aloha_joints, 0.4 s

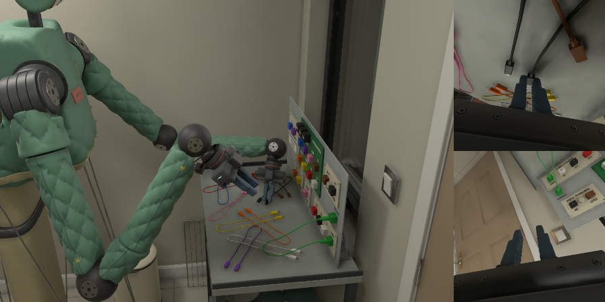R joints 12 19 11 135 17 -101 26, 666 -400 367, 72 -7 -69, 29 93 21, 24. L joints 34 18 -35 75 65 -94 -87, 802 76 24, -24 -49 -84, 90 -44 0, 10. Torso joints 914. Base. Camera 501 -1434 983, 8 90 -44, 99 -10 -2
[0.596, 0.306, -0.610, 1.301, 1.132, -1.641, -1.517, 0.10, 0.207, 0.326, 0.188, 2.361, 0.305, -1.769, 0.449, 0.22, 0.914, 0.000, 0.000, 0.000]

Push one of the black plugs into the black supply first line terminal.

[0.566, 0.311, -0.571, 1.464, 1.104, -1.640, -1.273, 0.00, 0.207, 0.326, 0.189, 2.362, 0.306, -1.769, 0.449, 0.22, 0.914, 0.000, 0.000, 0.000]
